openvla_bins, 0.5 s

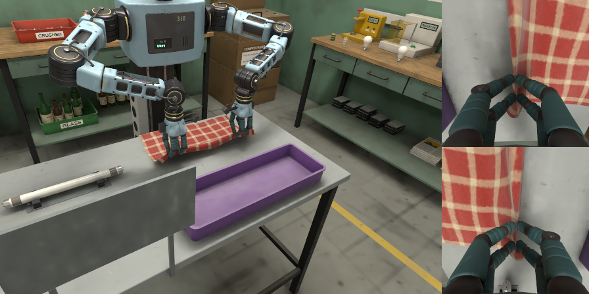R -161 13 1056, -7 82 57, 54 51 -67, 0, tips 19 -6 132, 19 9 132, -19 7 133, -19 -7 131. L 74 -61 1189, -7 82 57, -55 -51 66, 0, tips 18 7 132, 19 -8 132, -19 -6 133, -19 9 132. Base. Camera 673, 6 -82 -56

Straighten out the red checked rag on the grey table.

142 160 121 128 128 128 0 128 128 128 128 128 128 128 128 128 128 128 128 142 159 122 128 128 128 0 128 128 128 128 128 128 128 128 128 128 128 128 128 128 128
